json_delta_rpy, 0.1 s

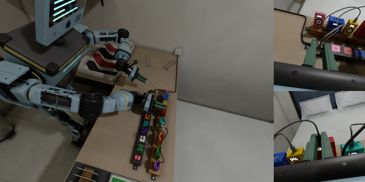R 747 -6 122, 100 -1 -6, -1 -100 0, 9. L 579 187 130, 90 1 -44, 1 -100 -1, 14. Base. Camera 636 -518 767, -10 67 -73, 97 24 9

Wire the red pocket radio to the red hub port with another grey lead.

{"right": {"position": {"x": -0.2, "y": -1.4, "z": 2.9}, "rotation": {"roll": -0.3, "pitch": -0.5, "yaw": 0.1}, "grip": 0.24}, "left": {"grip": 0.00}}
